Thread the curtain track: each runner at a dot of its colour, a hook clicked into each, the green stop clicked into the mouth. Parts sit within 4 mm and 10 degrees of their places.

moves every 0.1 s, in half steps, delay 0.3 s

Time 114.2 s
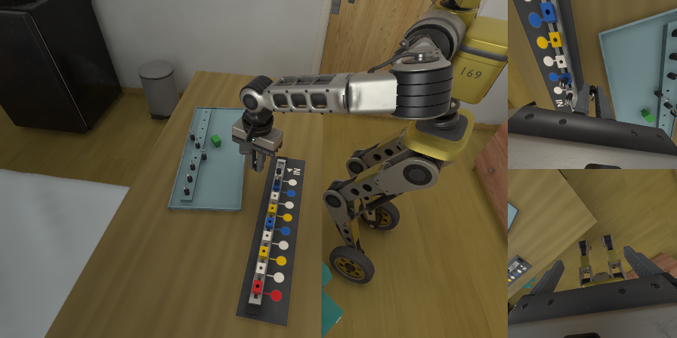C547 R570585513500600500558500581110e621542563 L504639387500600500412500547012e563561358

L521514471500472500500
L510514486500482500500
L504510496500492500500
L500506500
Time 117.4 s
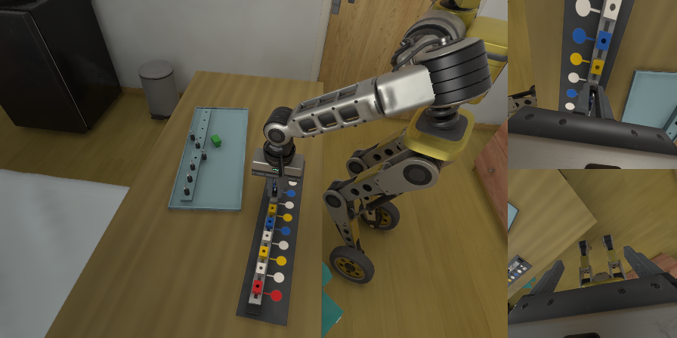C547 R570585513500600500558500581110e621542563 L514648375500600500402500519012e572553357

hold
hold
hold
L500498500
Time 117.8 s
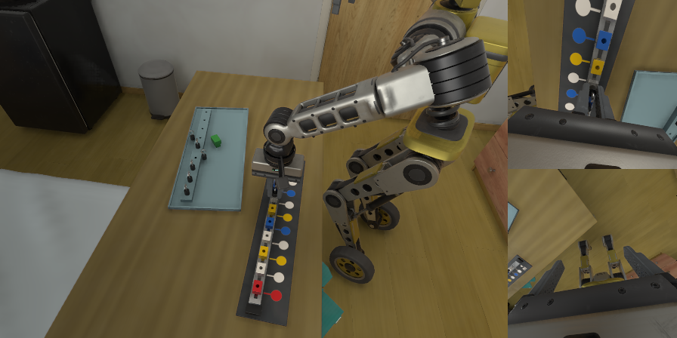C547 R570585513500600500558500581110e621542563 L514648375500600500402500518024e572554357

L500488500
L500472500
L500454500
L500442500
L494454504500492500500
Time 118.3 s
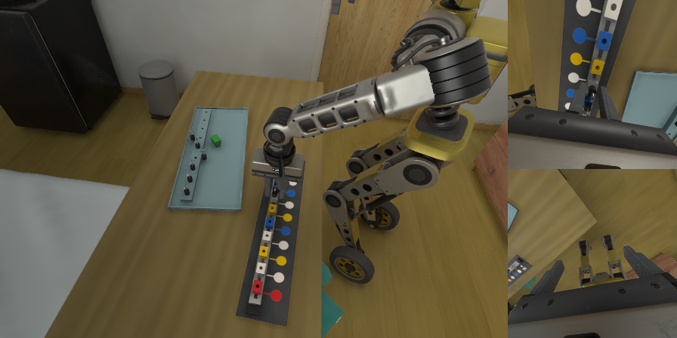C547 R570585513500600500558500581110e621542563 L514648375500600500402500518024e572553357

L488474512500480498500
L477490523502470498500e480510501
L465496531502464500500
L457500539502462500500
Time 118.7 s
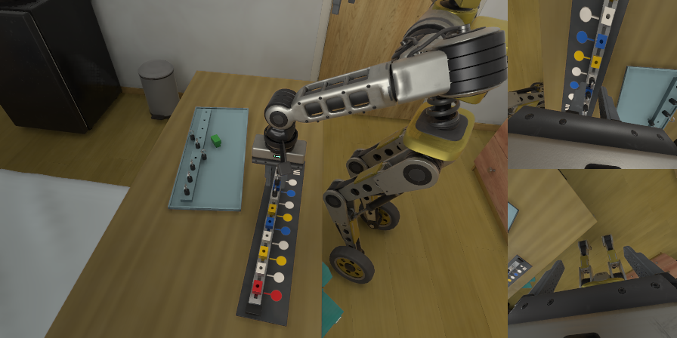C547 R570585513500600500558500581110e621542563 L513637375499600500401499516024e576550358

L455502543502462500500
L453502546500462502500
L451500546500462502500
L451500546502462502500
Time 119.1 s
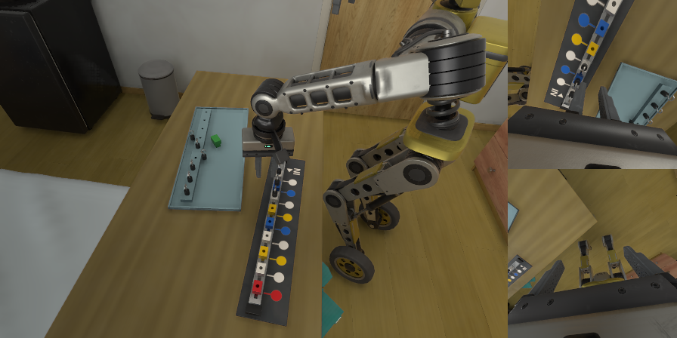C547 R570585513500600500558500581110e621542563 L507636381500600501400500490024e569553359

L451500546502462502500
L451500546502462502500
L451500546502462502500
L451500546500462502500
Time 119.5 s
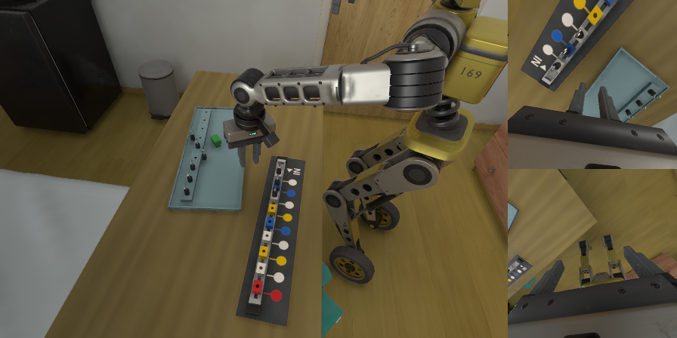C547 R570585513500600500558500581110e621542563 L496636391499600502407500463024e559560361

L451500544500460502500
L453500544502460502500e452632548
L453500546502460502500
L452498548500462502500
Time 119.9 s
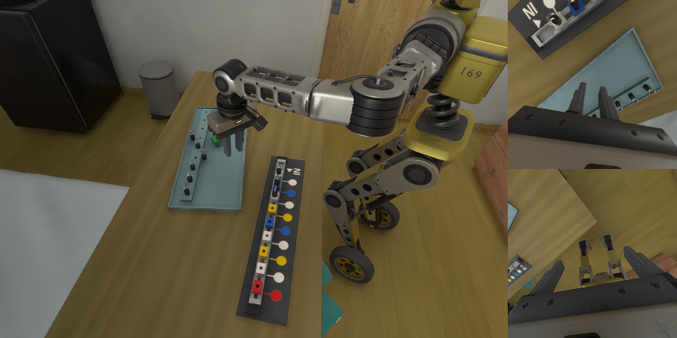C547 R570585513500600500558500581110e621542563 L486636401498600502422500438024e549576364

L452500548500462502500
L451500546500462502500
L451500546500462502500
L453502546500462502500
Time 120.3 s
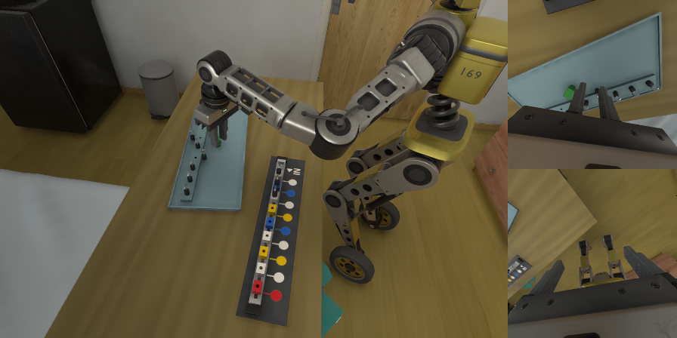C547 R570585513500600500558500581110e621543563 L475636411497600503444500417024e539599376

L453504546500462502500
L453510546500462504500
L455518543500464504500
L461524535500462502500
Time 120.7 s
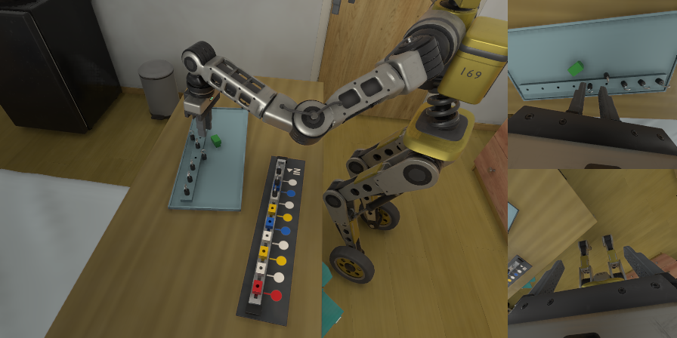C547 R570585513500600500558500581110e621542563 L465636421496600502470500405024e530603391

L471526527500464502500
L484520515500474502500
L494512506500482502500
L496504502
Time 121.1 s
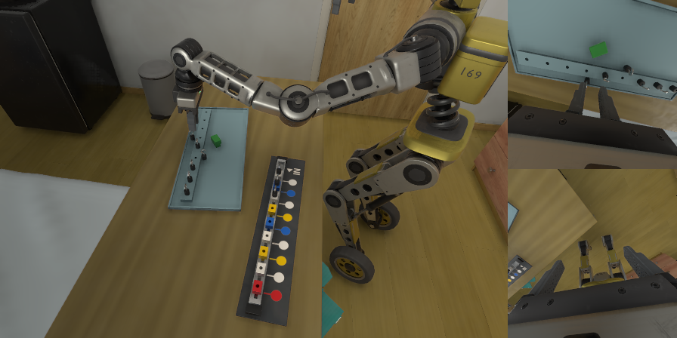C547 R570585513500600500558500581110e621542563 L456639430494600500499500400024e524602406

L498502500
hold
hold
L502522500500504500500
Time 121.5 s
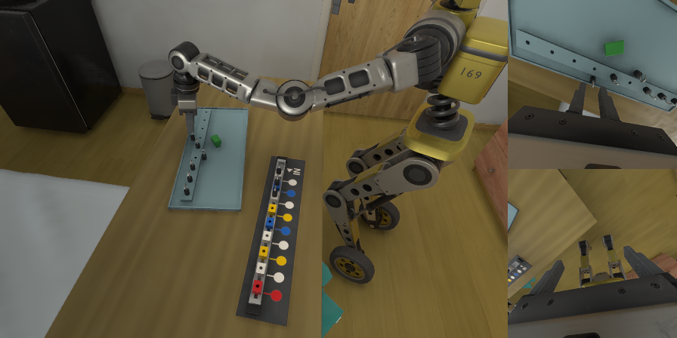C547 R570585513500600500558500581110e621542563 L453642432493600499514500401024e524602409

L502544500500508500500
L500548500
L498536500
L500522500
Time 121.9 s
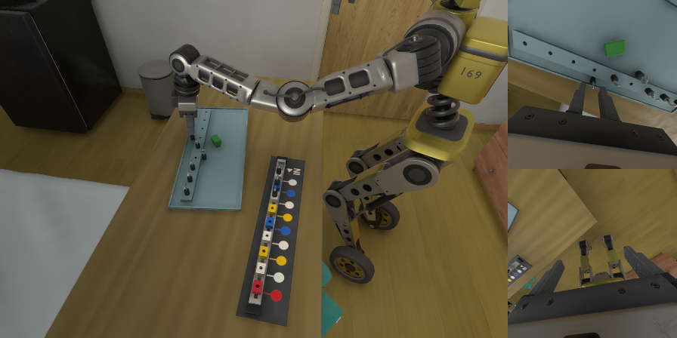C547 R570585513500600500558500581110e621543563 L453646433493600499511500401024e524603409

L500510500
hold
hold
L500500500500500500476
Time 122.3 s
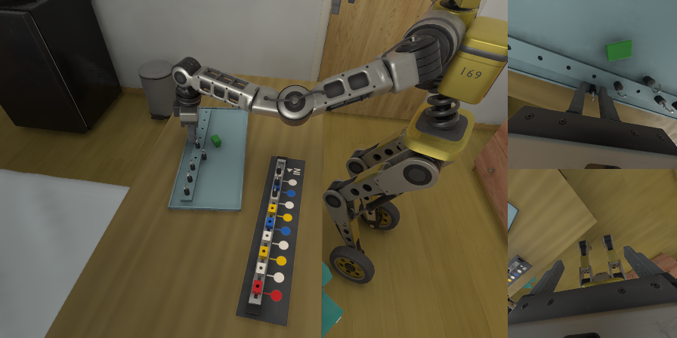C547 R570585513500600500558500581110e621543563 L453652432493600499510500400024e525605409

hold
hold
hold
hold
hold
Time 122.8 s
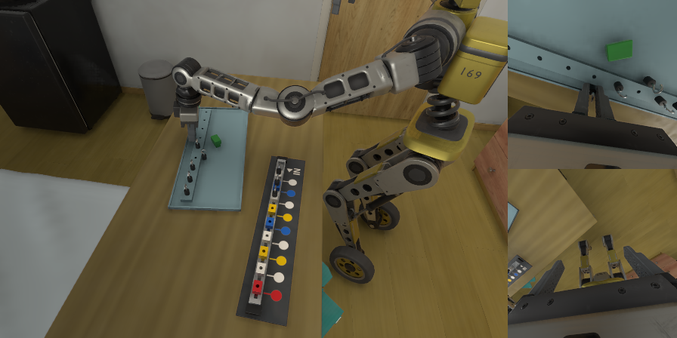C547 R570585513500600500558500581110e621543563 L453653432493600499510500400012e525606409

L500488500
L502472498500502500500
L506448494500510500500
L512432486500520500500
L523440473500528500500
L535458459500536500500e514502446
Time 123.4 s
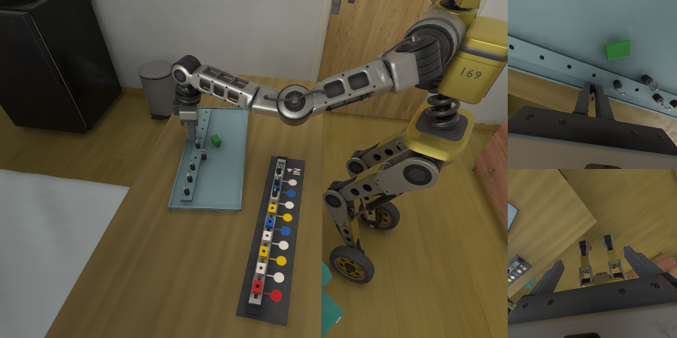C547 R570585513500600500558500581110e621543563 L453650432493600499509500400012e525605409

L542480449500538498500
L546494444500538498500
L548500444500538498500
L548502444500538500500
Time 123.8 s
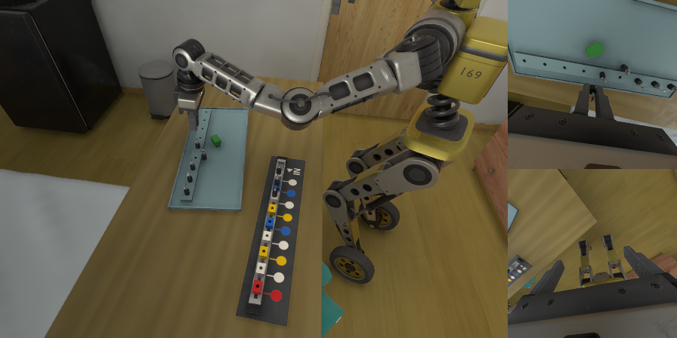C547 R570585513500600500558500581110e621542563 L458638427492600501489500401012e526603400

L548502444500538500500
L548500442500538498500
L546500444500536498500
L544500449502536498500
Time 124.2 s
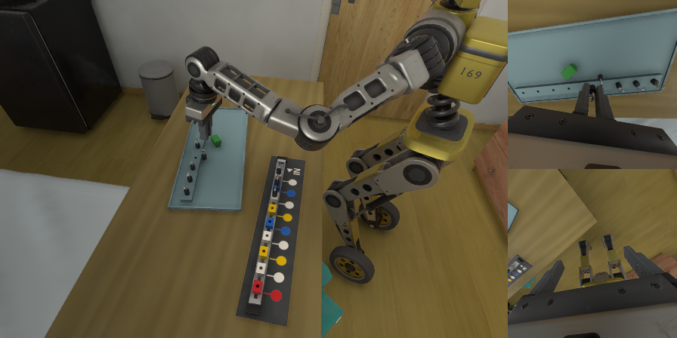C547 R570585513500600500558500581110e621542563 L468637414493600502461499408012e535602383

L542500453500536498500e548358450
L542498453500536500500e545348473
L546498448500536500500
L548498440502534500500
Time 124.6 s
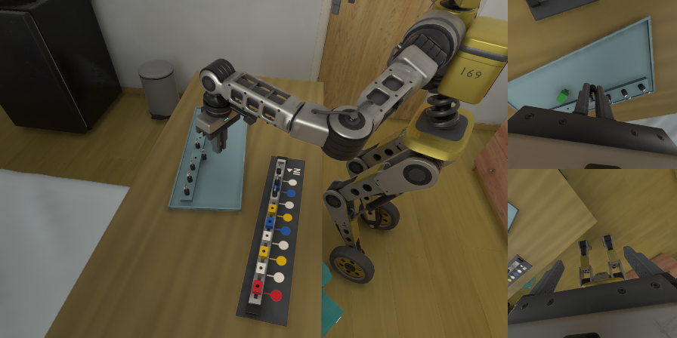C547 R570585513500600500558500581110e621542563 L479637402495600504437500423012e545588367

L548500440502536498500
L548500442500538498500
L548502444498540498500
L548500444500540500500
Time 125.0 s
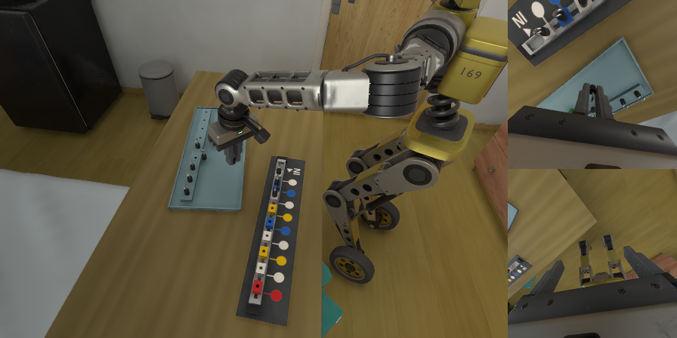C547 R570585513500600500558500581110e621543563 L488637391495600506418499443012e555562362

L548500442500538500500
L548500442500538498500
L544504447500540498500
L540510453500540500500
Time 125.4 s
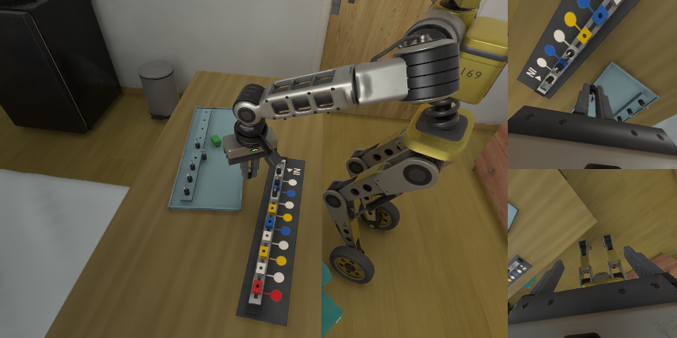C547 R570585513500600500558500581110e621543563 L499637379497600507405500468012e565554360

L533516463498538500500
L521520475498536500500
L510520488500528498500
L504516496500516498500
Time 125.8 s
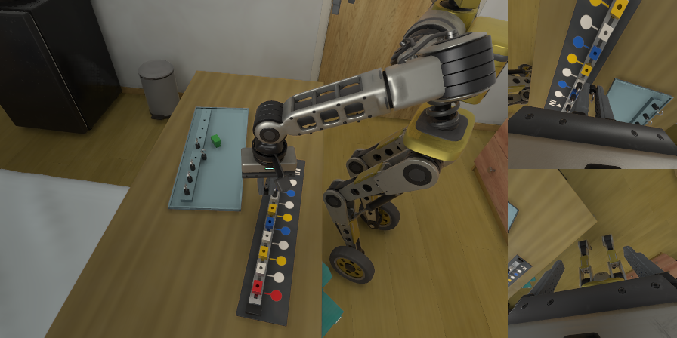C547 R570585513500600500558500581110e621543563 L509638367499600508400500497012e574552358

L500508500500506500500
L500502500
hold
L500500500500500500500
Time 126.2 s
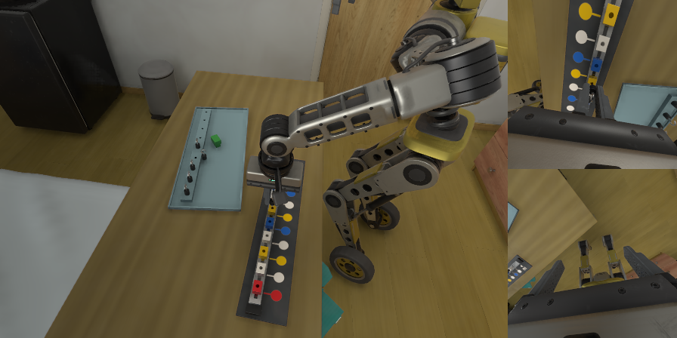C547 R570585513500600500558500581110e621543563 L512642364502600507402500518012e575553357

hold
L500502502
L502504506
L502506508
L502508506
L500512502
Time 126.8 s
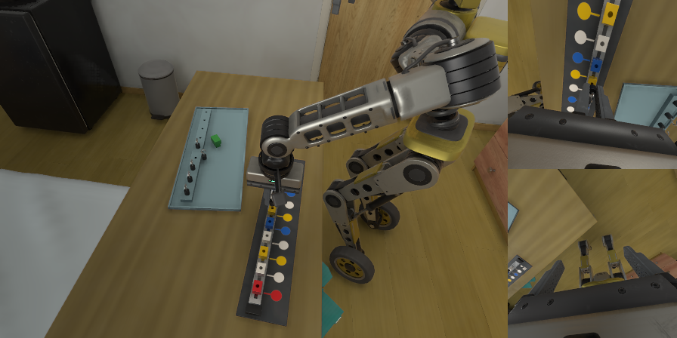C547 R570585513500600500558500581110e621543563 L512642364501600507402500518012e575553357

L500512500
L500512500
L500510500
L500510500
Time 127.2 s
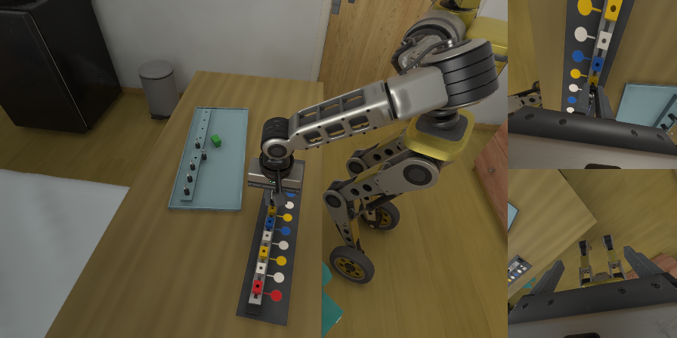C547 R570585513500600500558500581110e621543563 L512644365501600507402500518012e574554357

L500512500
L500512500
L500512500
L500512500
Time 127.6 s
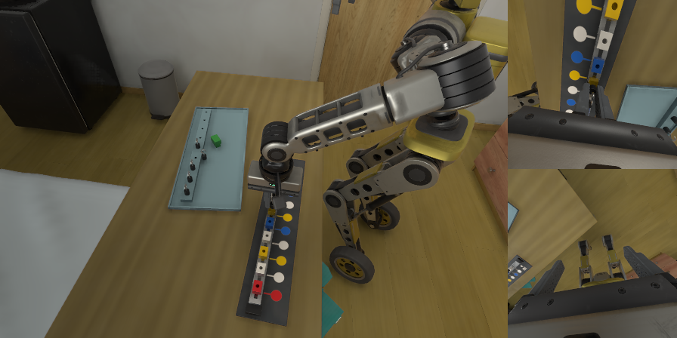C547 R570585513500600500558500581110e621543563 L512647365501600507402500518012e573555357

L500514500
L500510500
L500506500
L500502500
L500496500
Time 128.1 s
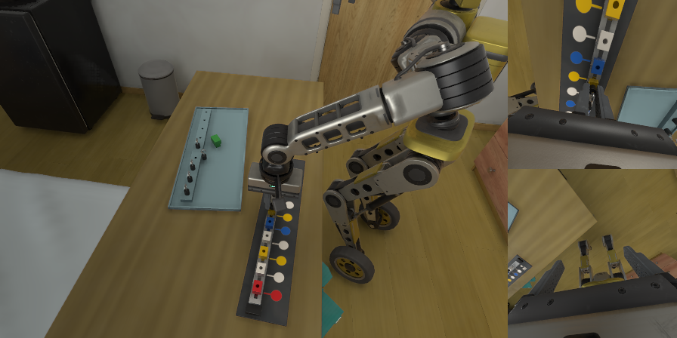C547 R570585514500600500558500581110e621542563 L512648365501600507402499518012e573555357

L500494500
L500496500
hold
hold
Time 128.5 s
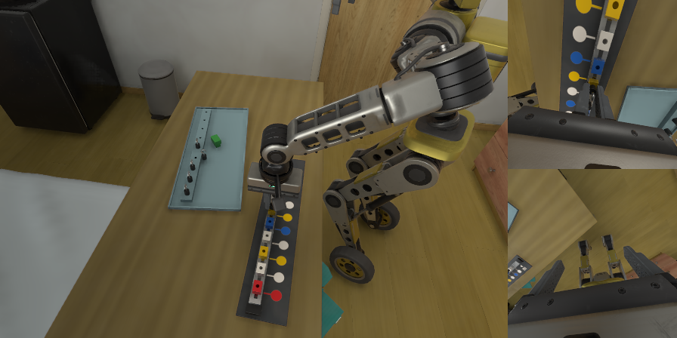C547 R570585513500600500558500581110e621543563 L512648365501600507402500518012e573555357

L500502500
L500506500
hold
L500502500500500500512
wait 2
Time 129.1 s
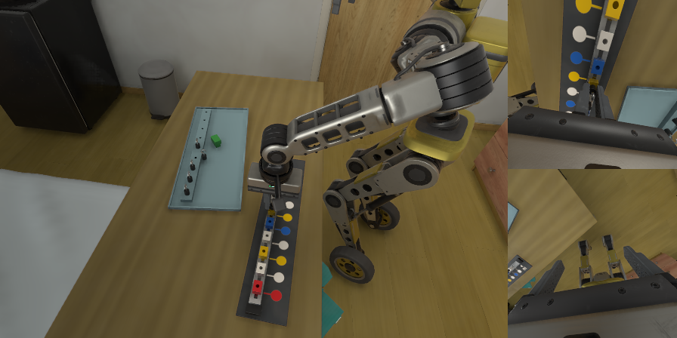C547 R570585513500600500558500581110e621542563 L512648365501600507402500518012e573555357

hold
L500498500
L500488500
L500474500
L500454500
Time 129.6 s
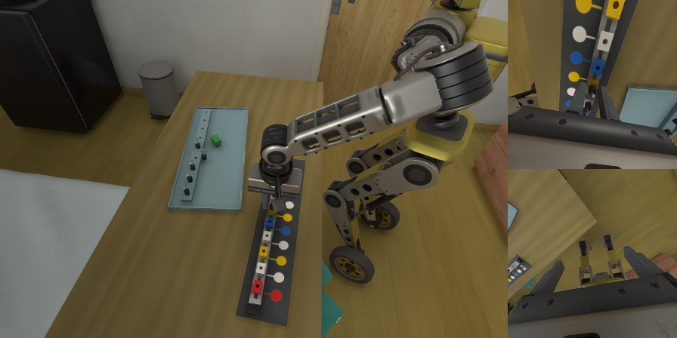C547 R570585513500600500558500581110e621543563 L512648365501600507402500518024e573555357

L498442502
L492454508
L483474519498498500500
L463490539498494500500
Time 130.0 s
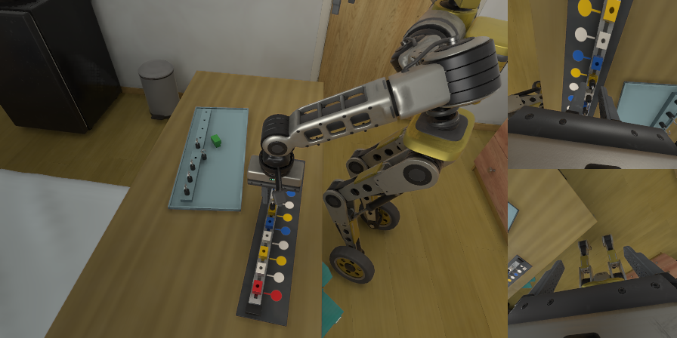C547 R570585513500600500558500581110e621543563 L512641365501600507402500518024e575553357

L448498558498494500500
L436500570498494500500
L428500576498494500500e434552508
L427500578498494500500
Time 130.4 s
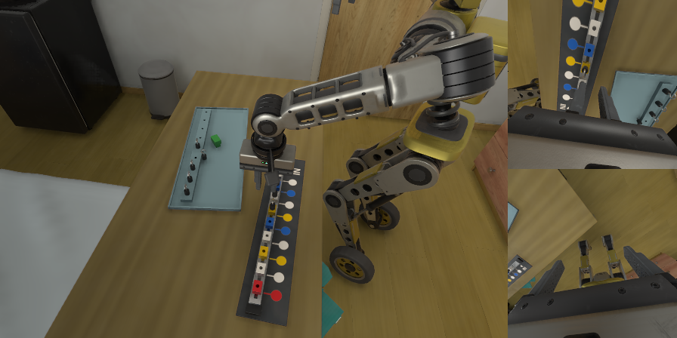C547 R570585513500600500558500581110e621543563 L506635371501600506401500516024e573552358

L425500579498494502500
L430500574496494502500
L436500568498494502500
L434502568500494502500e430648564
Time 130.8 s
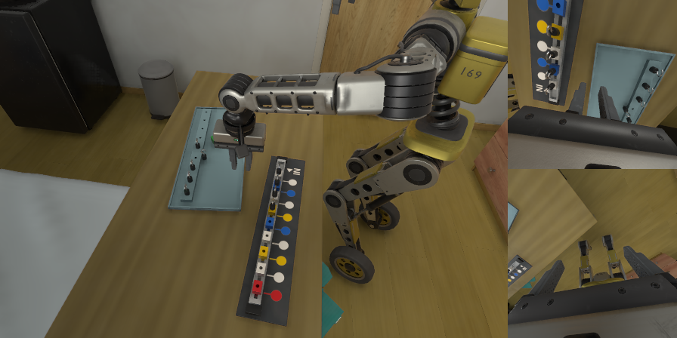C547 R570585513500600500558500581110e621542563 L491635388501600504401501512024e558563360

L428504574498494502500e423614595
L425506582496494502500e423564609
L427512582496494502500
L436518570496496502500
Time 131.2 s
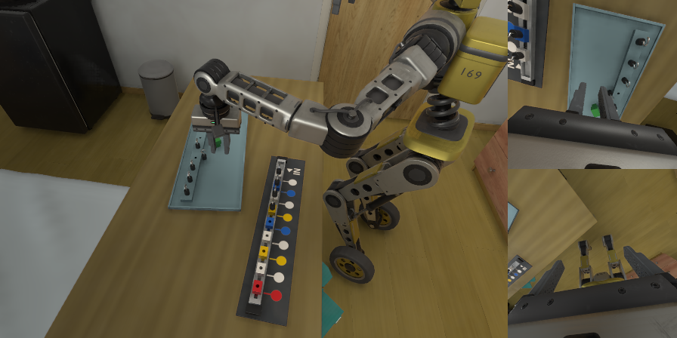C547 R570585513500600500558500581110e621543563 L477636403501600504400500507024e543591369

L448522556498496502500
L465520535498496502500
L481514517
L492506504
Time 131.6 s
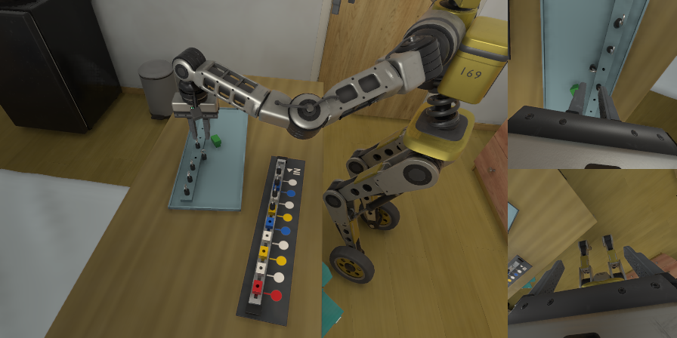C547 R570585513500600500558500581110e621542563 L462639419501600501400501502024e529600392

L498502502500500502500
hold
hold
L500504500
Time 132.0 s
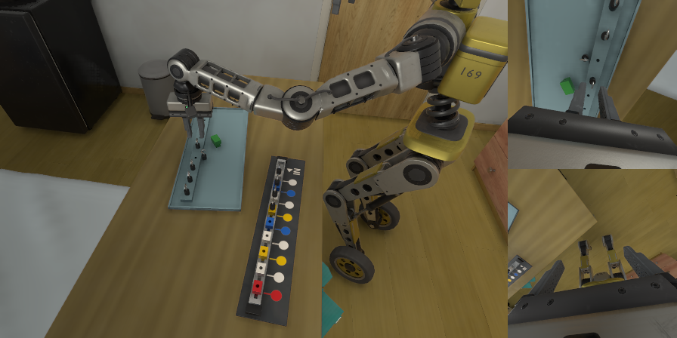C547 R570585513500600500558500581110e621542563 L459642423500600500400500500024e526600400

L500524500500502500500
L500542500500506500500
L498546500
L500538500
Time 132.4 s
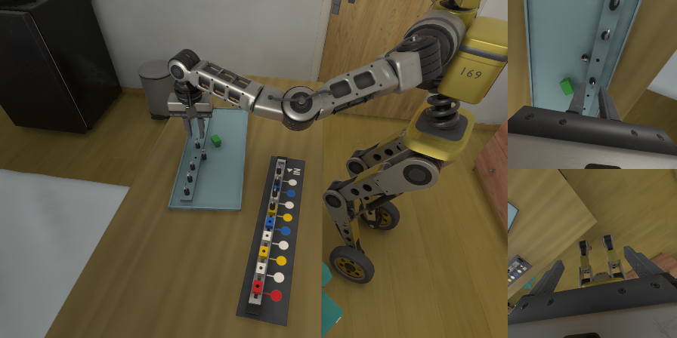C547 R570585513500600500558500581110e621542563 L459643423500600500400500500024e526600400

L500522500
L500508500
L500502498
hold
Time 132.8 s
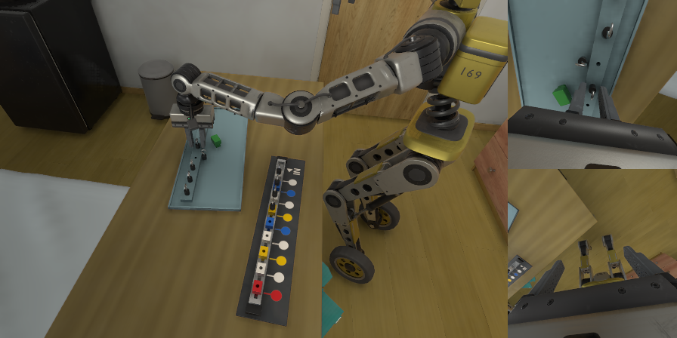C547 R570585513500600500558500581110e621542563 L459652423500600500400500503024e527603400

hold
L500500500500500500476
hold
hold
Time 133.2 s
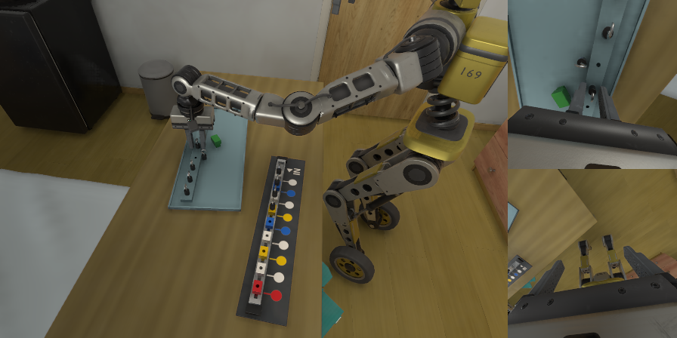C547 R570585513500600500558500581110e621542563 L459652423500600500400500503024e527604400

hold
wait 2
L500488500
L502472498
L508448490500502500500
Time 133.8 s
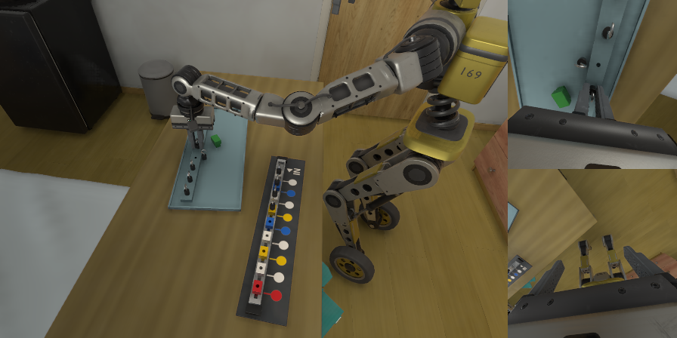C547 R570585513500600500558500581110e621542563 L459652423500600500400500503012e527604400

L515434477
L531442457500504500500
L548462438500504500500
L559482422500504500500
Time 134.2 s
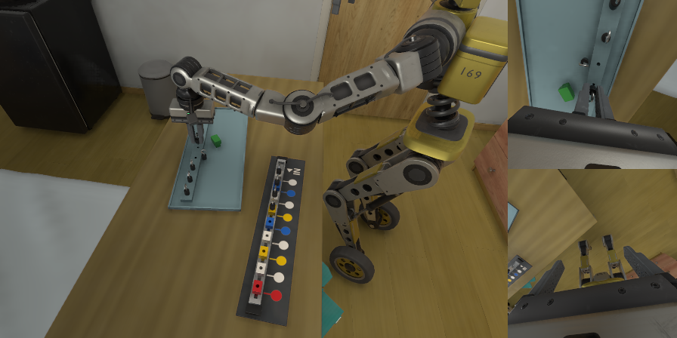C547 R570585513500600500558500581110e621542563 L460644421500600500400500504012e527602398

L563496416500504498500
L565500414502506498500
L565500416502506498500
L563498418500506498500
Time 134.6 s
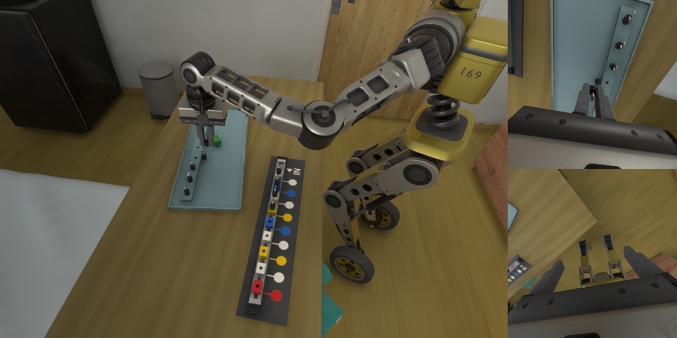C547 R570585513500600500558500581110e621542563 L470637407499600499400499507012e534598382

L565500418500506498500
L567500414
L567498410502502500500
L565498410500504500500
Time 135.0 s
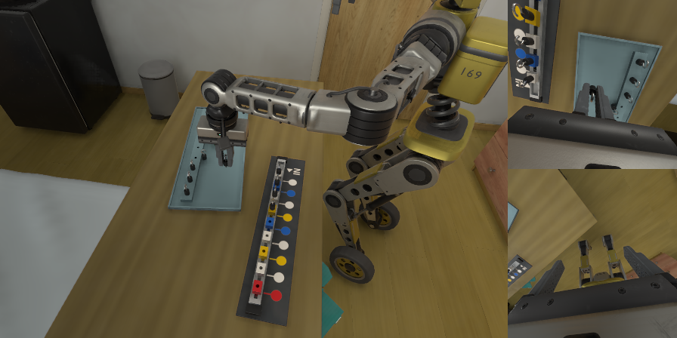C547 R570585513500600500558500581110e621542563 L484637388500600499401500511012e549578363

L565500412500506500500
L561506420
L554512428500504498500
L540518447500506498500
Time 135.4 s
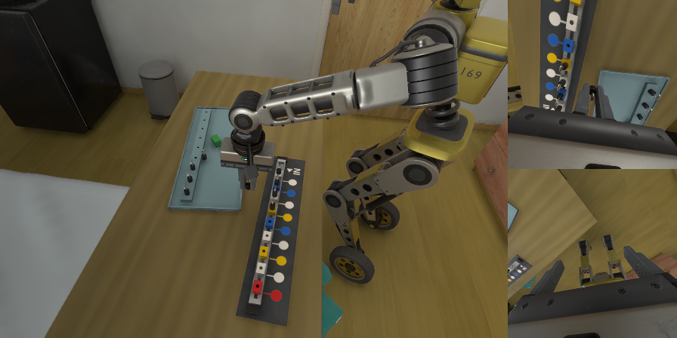C547 R570585513500600500558500581110e621542563 L499637369499600500401500514012e564556360

L525522467
L512518486498502500500
L502512496498502500500
L500506500
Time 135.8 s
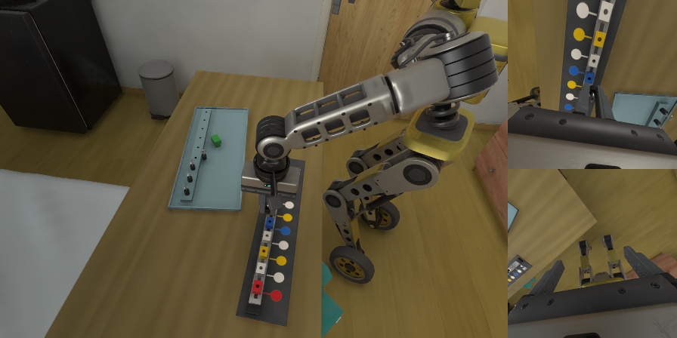C547 R570585513500600500558500581110e621542563 L509640355500600501402500518012e573552358

hold
hold
hold
L500504502
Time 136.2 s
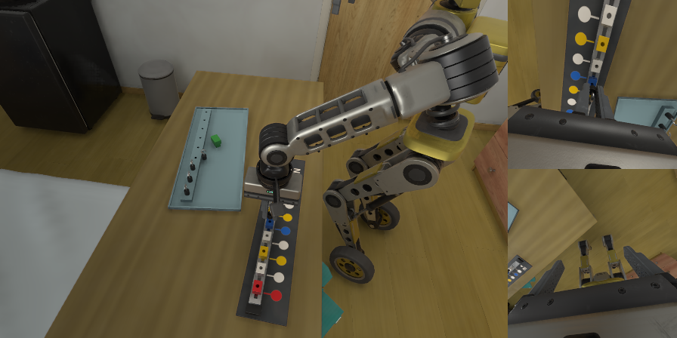C547 R570585513500600500558500581110e621542563 L510642354500600500402500519012e573552358

L500508506
L500510504
L500512502
L500512500
L500512500
L500510498
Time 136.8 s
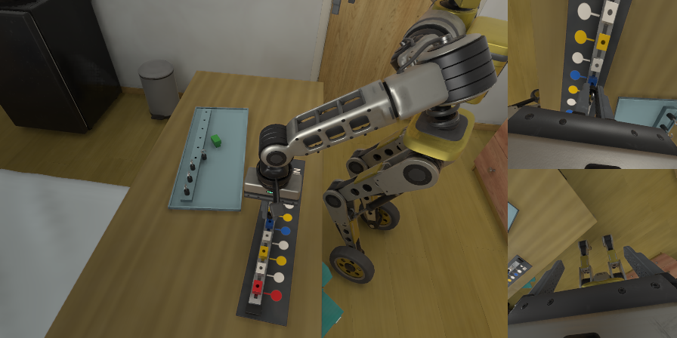C547 R570585513500600500558500581110e621542563 L510644355500600500402500519012e573553358

L500510500
L500512500
L500512500
L500510500
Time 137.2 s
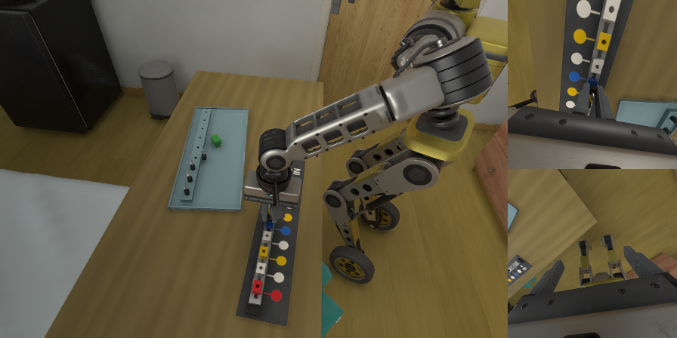C547 R570585513500600500558500581110e621542563 L510646355500600500402500519012e572554357

L500514500
L500516500
L500512500
L500506500
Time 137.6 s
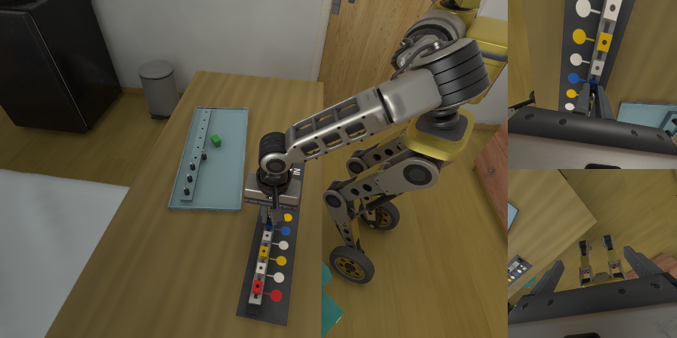C547 R570585513500600500558500581110e621542563 L510648355500600500402500518012e571554357

L500502500
L500496500
hold
L500496500
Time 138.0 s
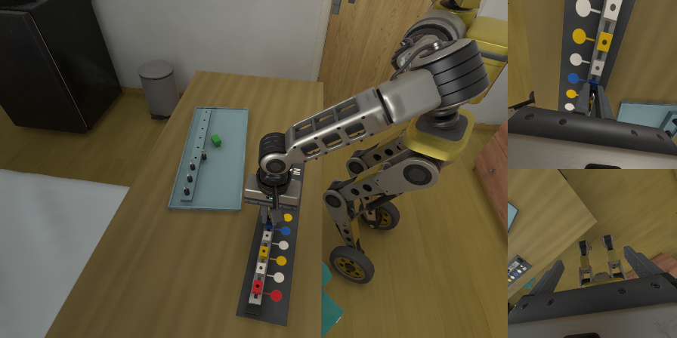C547 R570586513500600500558500581110e621542563 L510648355500600500402500518012e571555357

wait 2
L500502502
L500506502
hold
L500502500500500500512
